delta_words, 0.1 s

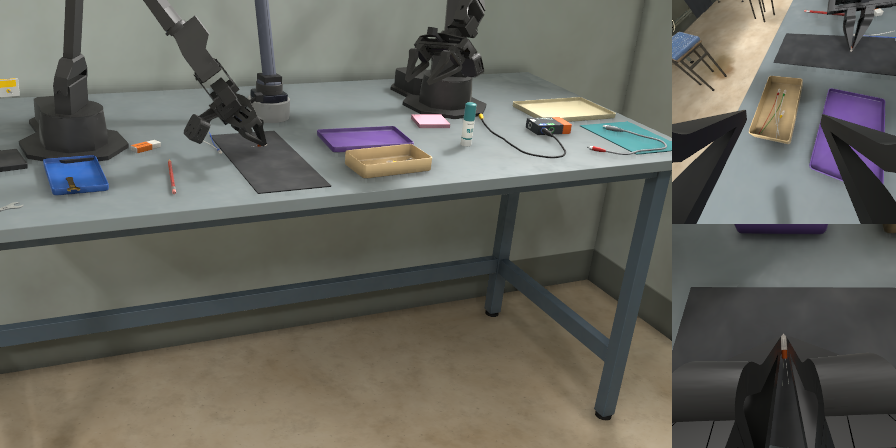R -122 613 1749, 50 80 33, 49 5 -87, 5. L 207 469 1792, -53 66 -54, -59 17 79, 66. Camera 1416, 3 41 91, 100 -6 0

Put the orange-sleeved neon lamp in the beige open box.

R right 9 up 19 near 1 tipaway 1 cw 1 tipleft 1 close 4 L right 0
